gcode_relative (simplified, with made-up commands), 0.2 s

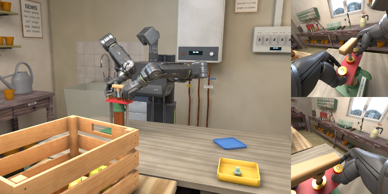R 560 -19 1040, 45 21 -87, 47 -88 3, 21, tips 12 16 105, 13 63 105, 5 37 58, -9 34 50, -18 34 45. L 573 90 1039, -32 -38 -87, -75 66 -2, 17, tips 12 -19 104, 12 -61 105, 6 -37 54, -8 -35 47, -18 -35 43. Base. Camera 1689 730 1302, -88 -43 -20, -43 90 1

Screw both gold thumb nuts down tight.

T1 G91 G1 X0.2 Y-0.4 Z1.0 A0.1 B-0.6 C16.4 S21.4
T1 M100 (index) -0.8 -1.3 0.8
T1 M100 (middle) 0.0 0.3 2.2
T1 M100 (ring) 0.1 -0.4 4.1
T1 M100 (little) -1.2 1.4 -1.0
T2 G91 G1 X-0.9 Y-0.3 Z-0.3 A0.2 B0.1 C16.5 S19.0
T2 M100 (thumb) 0.0 0.7 1.0
T2 M100 (middle) 0.0 1.0 4.3
T2 M100 (ring) 0.1 2.7 3.9
T2 M100 (little) 1.0 3.0 3.1
